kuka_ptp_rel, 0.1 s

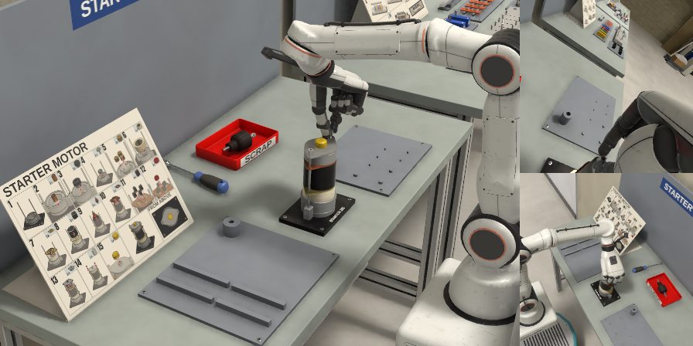R joints 1 0 103 -69 103 72, 506 -140 208, -1 0 -100, -15 -99 0, 0, tips 22 51 176, 23 82 178, 9 64 89, -14 61 80, -31 59 72. Torso joints 437. Base. Camera -232 1410 1109, 44 -74 -51, -86 -52 0

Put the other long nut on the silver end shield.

PTP_REL {A1 1.56, A2 -3.80, A3 3.55, A4 4.29, A5 -9.30, A6 -7.10}
GRIP(5.1)
SET_thumb({thumb_x 0.0, thumb_y -1.7, thumb_z 0.0})
SET_index({index_x 0.0, index_y 2.3, index_z 0.0})
